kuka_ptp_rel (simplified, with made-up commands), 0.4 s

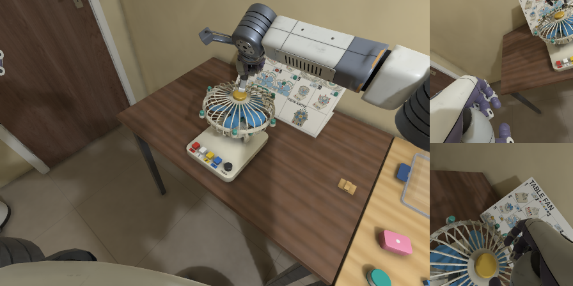R joints 95 2 -92 68 61 -71 66, 661 101 260, 2 1 -100, 99 12 2, 35, tips 15 12 111, 15 81 112, 7 43 74, -10 40 66, -21 39 60. L joints 101 114 -53 128 106 -94 17, 280 450 427, 0 0 -100, -100 0 0, 14, tips 17 -26 106, 17 -68 108, 6 -43 74, -10 -40 66, -21 -39 60. Torso joints 685. Base. Head 17 50. Camera 123 22 631, 61 18 -77, 29 -96 0

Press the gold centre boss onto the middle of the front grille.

R: PTP_REL {A1 0.81, A2 0.04, A3 0.92, A4 -0.06, A5 0.59, A6 -0.98, A7 -0.70}
R: GRIP(34.6)
L: PTP_REL {A1 0.02, A2 0.05, A3 0.03, A4 0.02, A5 0.04, A6 -0.02, A7 -0.02}
L: GRIP(14.6)
